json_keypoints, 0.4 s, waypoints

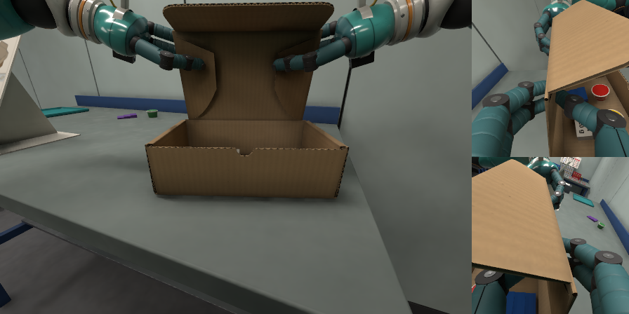R 556 -47 179, 18 94 -30, 93 -6 36, 6, tips 0 -12 144, 12 11 145, -12 11 146. L 557 92 181, 17 -93 -33, -93 -4 -36, 3, tips 0 13 144, 12 -8 145, -12 -7 145. Base. Head 4 22. Camera 196 5 155, 92 6 -38, 6 -100 0
{"right": {"points": [534.8, -158.8, 215.8, 544.3, -45.7, 174.6, 568.6, -47.4, 184.0], "thumb": [0.0, -12.1, 143.7], "index": [11.5, 11.4, 145.3], "middle": [-11.5, 10.8, 145.5]}, "left": {"points": [537.5, 203.2, 221.1, 546.8, 91.5, 176.8, 568.1, 92.4, 185.0], "thumb": [0.0, 12.6, 143.7], "index": [11.5, -7.8, 145.0], "middle": [-11.5, -6.7, 144.7]}, "base": [0.0, 0.0, 0.000], "head": [0.062, 0.387]}

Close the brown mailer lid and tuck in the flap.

{"right": {"points": [489.8, -148.7, 181.4, 516.7, -36.1, 148.2, 531.6, -37.5, 161.5], "thumb": [0.0, 6.9, 134.8], "index": [11.5, -6.9, 137.3], "middle": [-11.5, -4.2, 139.5]}, "left": {"points": [490.6, 213.7, 190.0, 516.8, 102.7, 151.4, 531.8, 103.4, 164.6], "thumb": [0.0, -8.4, 132.7], "index": [11.5, 10.1, 137.1], "middle": [-11.5, 9.3, 136.7]}, "head": [0.060, 0.384]}
